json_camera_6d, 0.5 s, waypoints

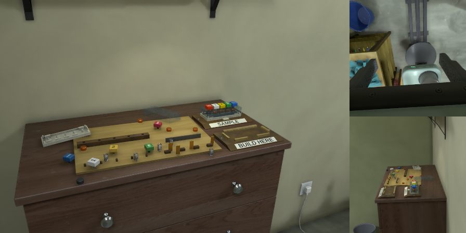R 432 186 41, -2 92 38, 93 -13 35, 110. Base. Camera 433, 2 -92 -38
{"arm": {"position": [0.432, 0.186, 0.041], "rotation": [-0.374, -0.360, 0.855, 0.927, -0.129, 0.351], "gripper": 0.110}, "base": [0.000, 0.000, 0.000]}

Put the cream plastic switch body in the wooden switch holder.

{"arm": {"position": [0.432, 0.186, 0.041], "rotation": [-0.373, -0.360, 0.855, 0.928, -0.129, 0.351], "gripper": 0.110}, "base": [0.090, 0.000, -0.002]}
